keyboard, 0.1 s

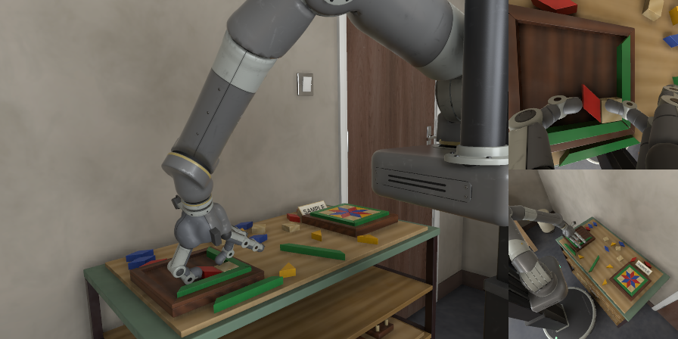R -117 333 796, 1 91 42, 80 -26 54, 36, tips 0 -30 158, 30 120 162, 0 30 160, -30 122 160. Base. Camera 1182, -1 14 99, 100 5 0

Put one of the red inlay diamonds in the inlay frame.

> d1 r4 x2
